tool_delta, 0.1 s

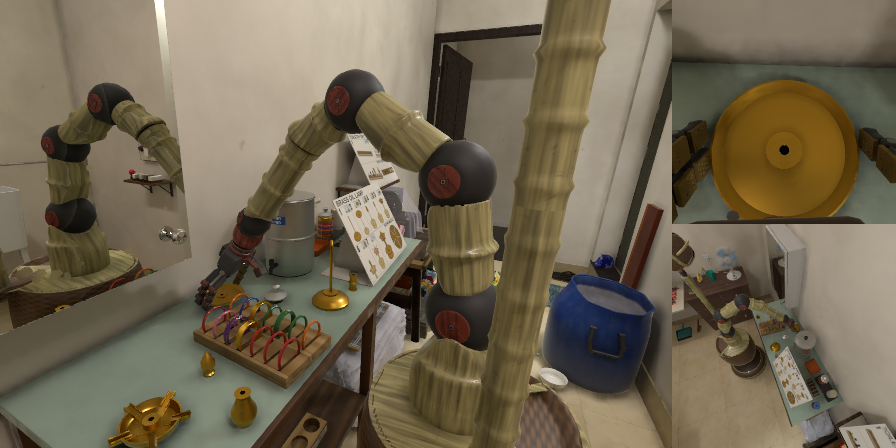R -331 489 886, -45 87 19, 38 0 92, 132. Base. Camera 501, 1 29 96, 100 -2 0

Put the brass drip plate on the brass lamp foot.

R500500500500500500485
